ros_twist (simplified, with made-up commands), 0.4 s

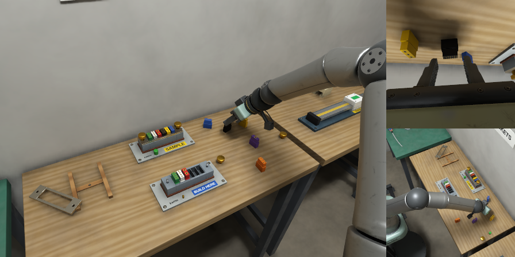R 659 -208 62, 57 16 -81, -26 97 0, 46. Camera 83 303 632, 66 -40 -64, -49 -87 3

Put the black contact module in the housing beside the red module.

twist: {linear: {x: 0.011, y: 0.003, z: -0.044}, angular: {x: 0.00, y: 0.00, z: -0.01}}
gripper: {position: 0.037}
